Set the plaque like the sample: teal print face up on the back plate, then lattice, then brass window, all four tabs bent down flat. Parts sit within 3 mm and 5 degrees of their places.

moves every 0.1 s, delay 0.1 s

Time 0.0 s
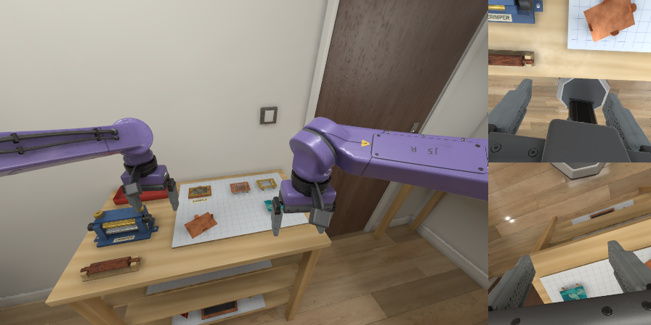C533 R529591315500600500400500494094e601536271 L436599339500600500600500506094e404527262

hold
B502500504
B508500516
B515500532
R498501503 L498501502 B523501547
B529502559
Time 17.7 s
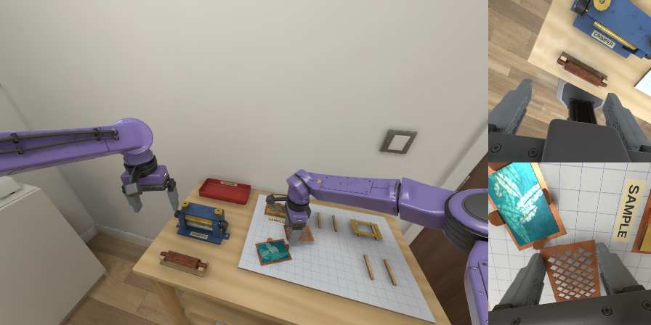C533 R538644349497600495498505600065e594561294 L436599339500600500600500506094e404527262

R443502467497487502500
R451502471497489502500
R461501477498492502500
R475501484499495501500
R487500492499497501500
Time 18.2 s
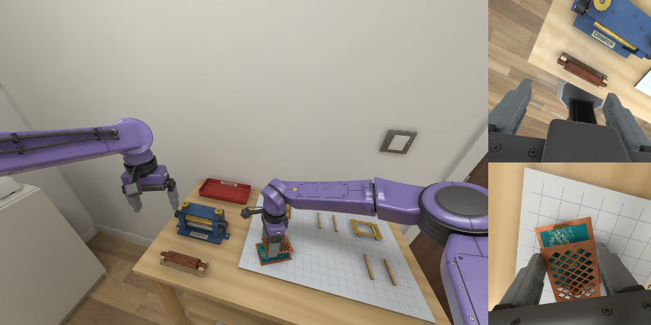C533 R518645338496600491484508598065e586560298 L436599338500600500600500506094e405527262

R495500497
hold
hold
R500504499
R499508498
R500511498
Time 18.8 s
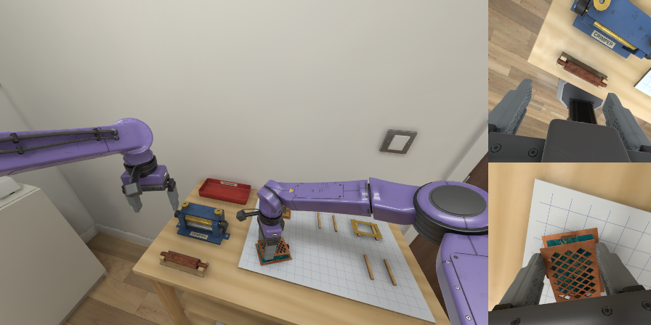C533 R516645336496599490482509598065e584561299 L436599338500600500600500506094e404527262

R500512499
R500509500
R500506500500499500497
R501503502500499500497
R502502503501500500497
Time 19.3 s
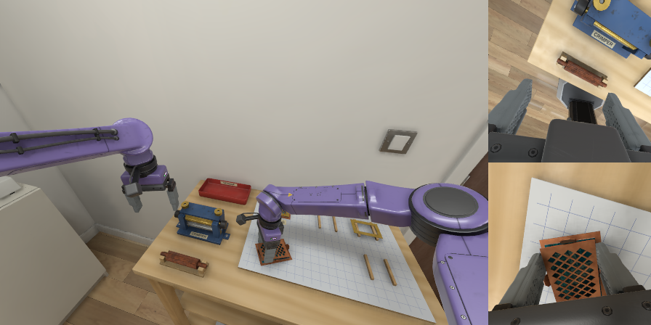C533 R516649336496599490482509598065e584562300 L436599338500600500600500506094e404527262

R502503503504500498497
R502505502507500497497
R500506500508500496500
R499506499508500497500
hold
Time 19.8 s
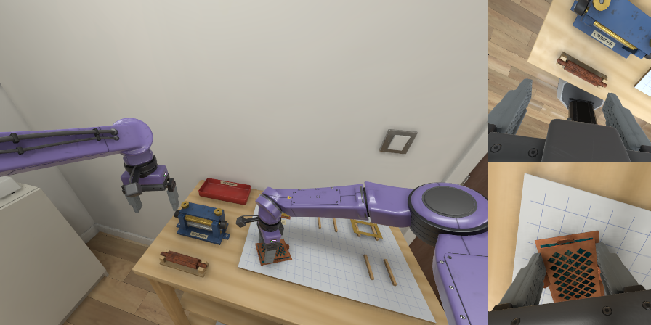C533 R516650337498600496481504598065e583562300 L436599338500600500600500506094e404527262

R500502499503500499510
R500501499501500499508
hold
hold
hold
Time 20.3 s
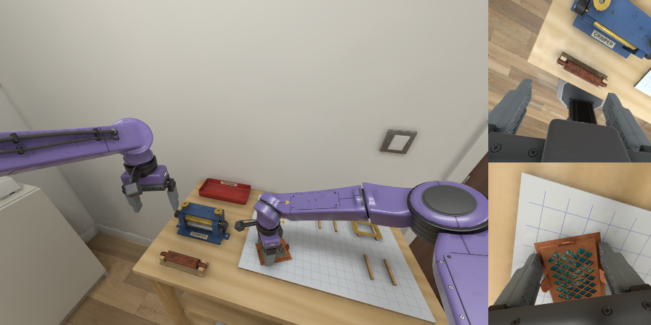C533 R516651337500600500481500598073e582561300 L436599338500600500600500506094e404527262

hold
R500488500
R502478501
R512472503500502500500
R526474506500504500500
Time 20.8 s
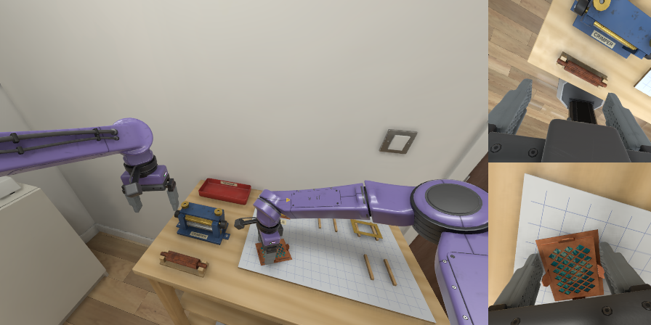C533 R516648337501600500481500598073e583560299 L436599338500600500600500506094e404527262

R545482511500507500500
R560489516500508500500
R570495519500510500500
R574498519500510500500
R575498520500511500500
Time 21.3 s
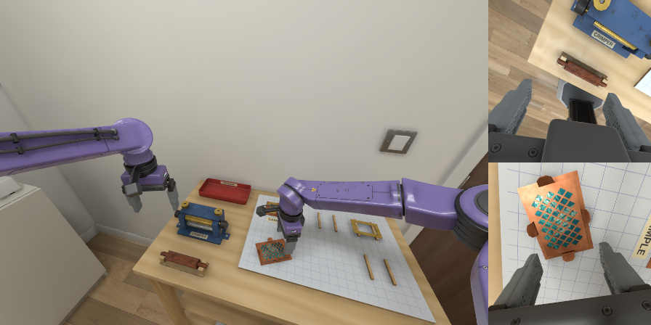C533 R535642342500600500491500600073e594557293 L436599338500600500600500506094e404527262

R576498519500511500500
R576498520500511500500
R577499520500511500500
R576499520500510499500
R577498520500511499500
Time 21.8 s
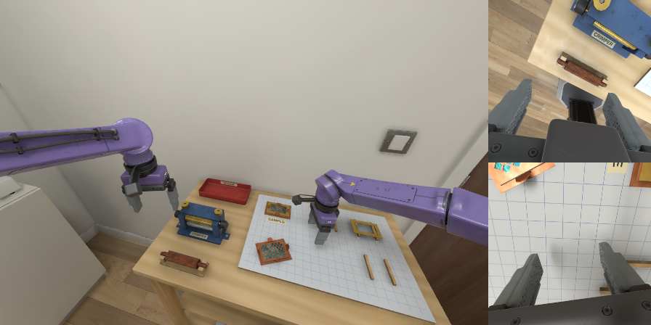C533 R564641350499600501505500600073e607560283 L436599339500600500600500506094e404527262

R576498519500511499500
R576498520500511500500
R575499519500510500500
R572499519500510500500
R562499516500509499500
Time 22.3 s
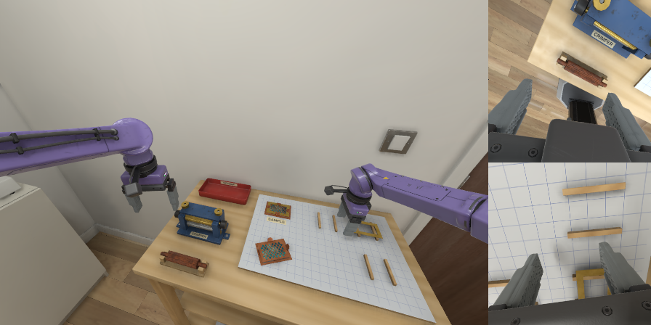C533 R594641357499600500519500598073e613563279 L436599339500600500600500506094e404527262

R550498513500507499500
R532499508
hold
hold
hold
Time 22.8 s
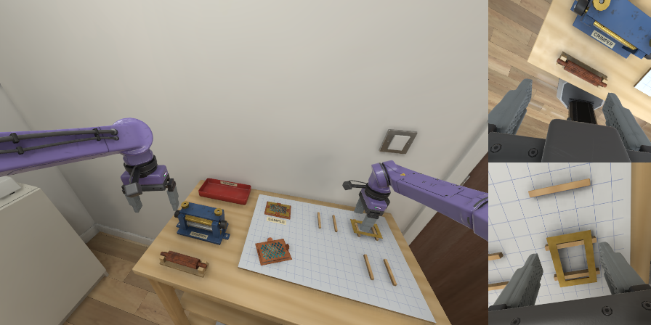C533 R609640361500600500527500596073e613565280 L436599338500600500600500506094e404527262

hold
hold
R500509501
R500519501
R501525501
R501525500500501500500
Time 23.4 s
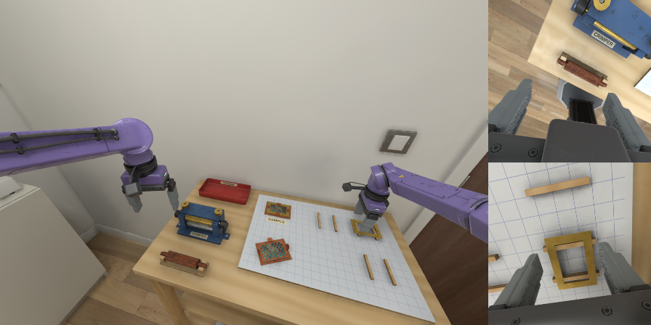C533 R610643362500600500527500596073e613566280 L436599339500600500600500506094e404527262

R500520500
R500514500
R499508500500500500500
R500503500
hold
